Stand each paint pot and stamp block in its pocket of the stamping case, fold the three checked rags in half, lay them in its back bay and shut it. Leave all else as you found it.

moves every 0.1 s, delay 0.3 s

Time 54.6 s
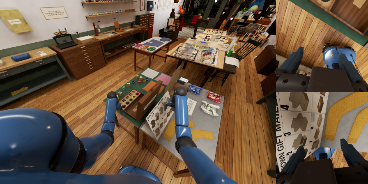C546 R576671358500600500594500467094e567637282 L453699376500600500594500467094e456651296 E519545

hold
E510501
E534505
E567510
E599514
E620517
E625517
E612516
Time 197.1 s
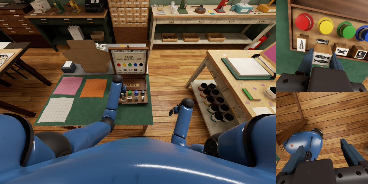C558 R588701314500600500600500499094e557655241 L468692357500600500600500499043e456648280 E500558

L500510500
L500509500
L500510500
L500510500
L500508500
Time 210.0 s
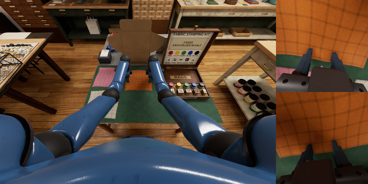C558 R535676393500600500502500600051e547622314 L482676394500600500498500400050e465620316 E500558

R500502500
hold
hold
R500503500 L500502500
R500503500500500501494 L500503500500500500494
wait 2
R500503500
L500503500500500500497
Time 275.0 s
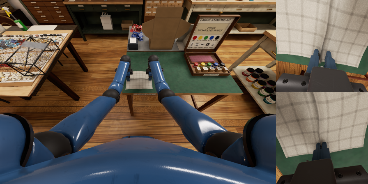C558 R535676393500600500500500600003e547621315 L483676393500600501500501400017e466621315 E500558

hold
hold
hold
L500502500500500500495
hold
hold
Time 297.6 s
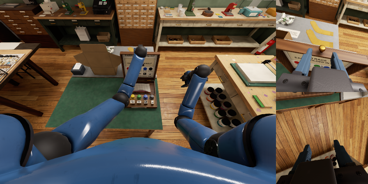C558 R595651364500593538501462593060e573644282 L510623426501553585600501499050e479622309 E500558

R500492500e500492501 Le499495498
R500493500e500494501
R500495500e500496501
L500499499
hold
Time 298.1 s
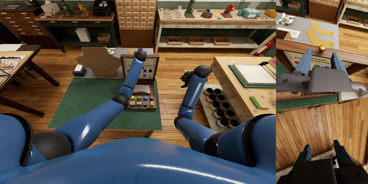C558 R595652364500593538501462593060e573645282 L510629426501553585600501499050e479624307 E500558

hold
hold
L500501503499500499497
L500504507498500499494
L500507512497500500500
L500510515496500500492
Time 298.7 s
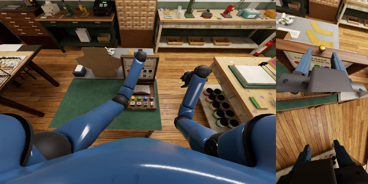C558 R596651364500593538501462593060e573645282 L511629426501553585600501499050e479624308 E500558

L501510517495500499500
L501510517495500499500
L500507513496500500500
L500505508
L500502503499500500500
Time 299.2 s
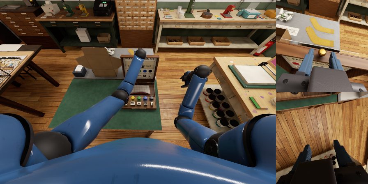C558 R596651364500593538501462593060e573645282 L511634434501559581600500499042e480615315 E500558

hold
hold
L500499499500500500460
L500500500500500500460
L500500500500500500460
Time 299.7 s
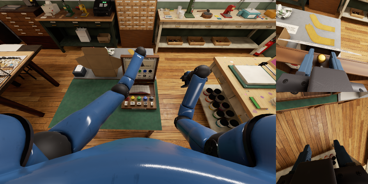C558 R596651364500593538501462593060e573645282 L511637437501562579600500499042e480611318 E500558

hold
hold
L500499500500500500469
hold
hold
hold
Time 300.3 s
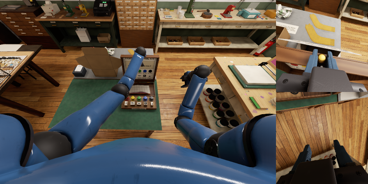C558 R596651364500593538501462593060e573645282 L511637437501562579600500499022e480611317 E500558

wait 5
L501499500
hold
hold
L501498497499500500500
L501498493498500500500
L502498487497500500500
L502498483495500500500
L502498481494500499500
L502498481494500499500
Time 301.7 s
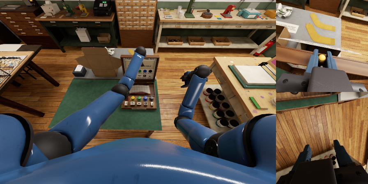C558 R596651364500593538501462593060e573645282 L511636435501563578600500499021e480613316 E500558

L502499485495501499500
L503499489497501500500
L503499494498500500500
L503499497
hold
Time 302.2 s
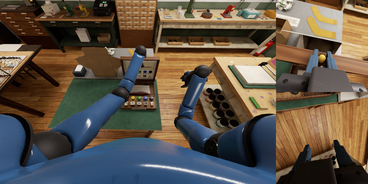C558 R596651364500593538501462593060e573645282 L511636427501570572600500499021e480616314 E500558

hold
L503499492498500499500
L503500485496500499500
L503500477493500500500
L503501470491501500500
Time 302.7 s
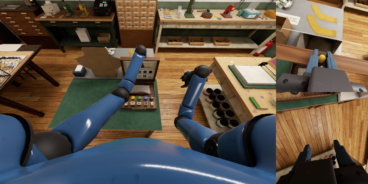C558 R596651364500593538501462593060e573645282 L511636425501571570600500499021e480616314 E500558

L503503467489501500500
L504504466488501500500
L504505466488500499500
L504506467489500499500
L504507467489501499500
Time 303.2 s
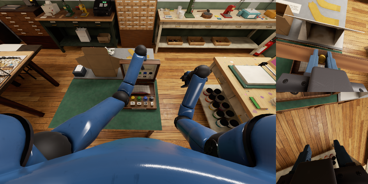C558 R596651364500593538501462593060e573645282 L510637411500582557600500499022e480621310 E500558

R501500499 L505509466489501500500
L505510467489500500500
L505510469490500499500
L505508475492501499500
L506505483495501499500
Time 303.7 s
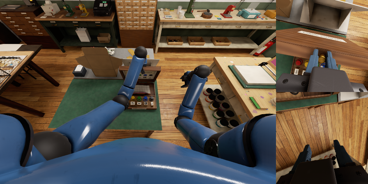C558 R596651364500593538501462593060e573645282 L510642394500592540600500499022e480625306 E500558

L506502491
L506500495
L506499497499501500500
hold
hold
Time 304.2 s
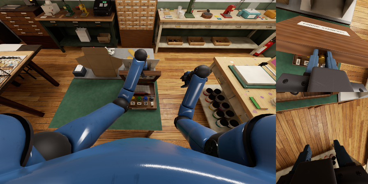C558 R596651364500593538501462593060e573645282 L510645386500594533600500499021e480627304 E500558

L505501493499501499500
L503504487498501499500
L502508479497501499500
L501512473497501499500
L501515471497501500500
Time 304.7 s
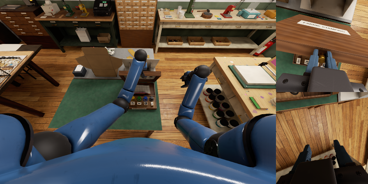C558 R596651364500593538501462593060e573645282 L510646384500595531600500499021e479629303 E500558

L501516471
L502518471497501500500
L502520472
L501521473
L501522474
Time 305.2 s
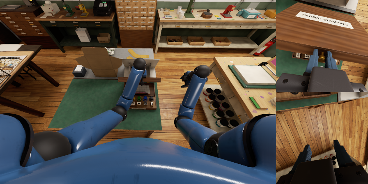C558 R596651364500593538501462593060e573645282 L509654370501596528600499498022e476637293 E500558

L501523476
L501524477
L501526478
L501526480500499501500
L501527481
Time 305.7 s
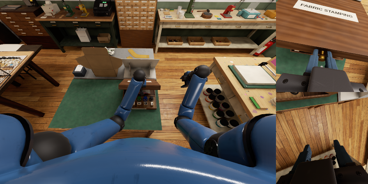C558 R596651364500593538501462593060e573645282 L509665358502596528600499497022e471645281 E500558

L501528482
L501529484500500501500
L502529485
L502529487500500500500
L502530488500500500500
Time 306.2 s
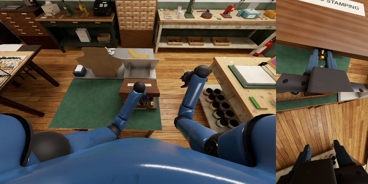C558 R596651364500593538501462593060e573645283 L508679347501596529600500498022e466651268 E500558

L502530489501499500500
L502530490
L502529492500500500500
L502526494500500500500
L502522496501499500500
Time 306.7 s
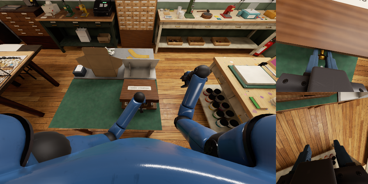C558 R596651364500593538501462593060e573645283 L508695340501595532600500498022e460653259 E500558

L502520497
L502518498
L502518498500500500500
L502518499501500500500
L502517499
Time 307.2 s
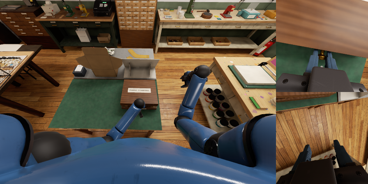C558 R596651364500593538501462593060e573645282 L508707337501595533600500498021e458654255 E500558

L502512500
L502508500
hold
hold
hold
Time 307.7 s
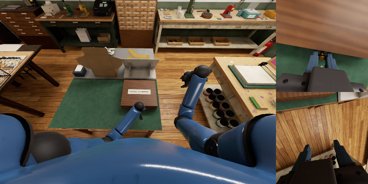C558 R596651364500593538501462593060e573645282 L508715335501594534600500497021e457654254 E500558

L502501501
L502503501
L502504501
L502505501501499499500
L502506500
L502506500
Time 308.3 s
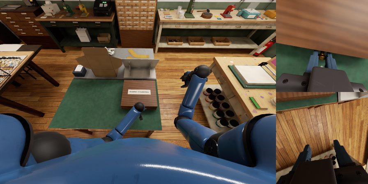C558 R596651364500593538501462593060e573645282 L508716335501594534600500497021e457654254 E500558

L502508500
L502509500
L502509500499500500500
hold
hold
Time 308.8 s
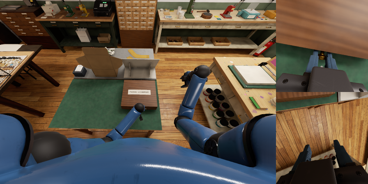C558 R596651364500592538501462592060e573645283 L508717336501594535600500498021e457654254 E500558

L502505500
L502502500499500499539
L502501500
hold
hold
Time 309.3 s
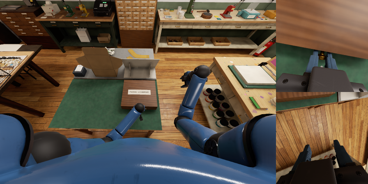C558 R596651364500593538501462593060e573645282 L508717335501594535600500498021e457654254 E500558

hold
L501500500499500500500
hold
hold
hold
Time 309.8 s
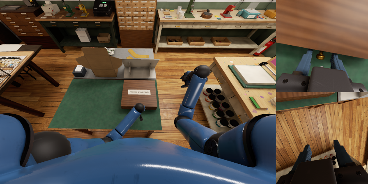C558 R595651364500593538501462593060e572645282 L508717335501594534600500498061e457654254 E500558

L500496498
L500491495
L500486491
L498481487500500500513
L492477484
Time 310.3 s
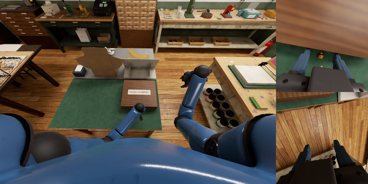C558 R595651364500593538501462593060e573645282 L508716334501594534600499498060e456654253 E500558

L486475482500500500524
L480474480
L475473478500500500529
L473473478
L474474479
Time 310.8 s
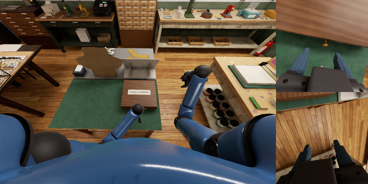C558 R595651364500593538501462593060e572645282 L502703325502594534600499498080e450655245 E500558

L480479484
L486486490
L493493495
hold
hold
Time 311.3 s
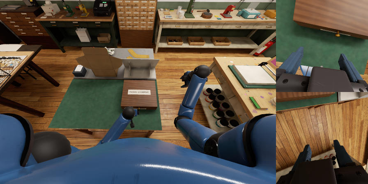C558 R595651364500593538501462593060e573645282 L491691316502594535600499498094e442654235 E500558

hold
hold
L500500500
L500501500
hold
hold
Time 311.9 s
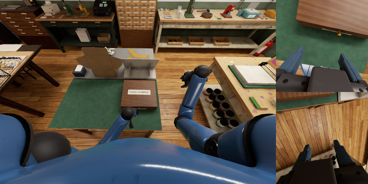C558 R595651364500593538501462593060e573645282 L490690315501594534600499498094e441654234 E500558

hold
hold
hold
hold
hold
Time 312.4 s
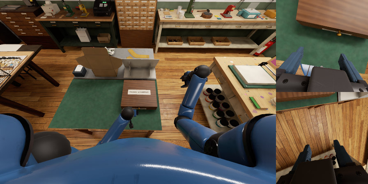C558 R595651364500593538501462593060e572645282 L490690315501594534600499498094e441654234 E500558

hold
hold
hold
hold
hold
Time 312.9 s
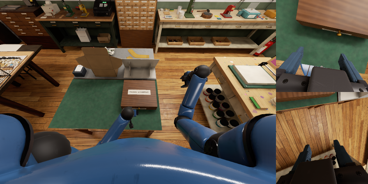C558 R595651364500593538501462593060e573645282 L490690315501594534600499498094e441654234 E500558

done
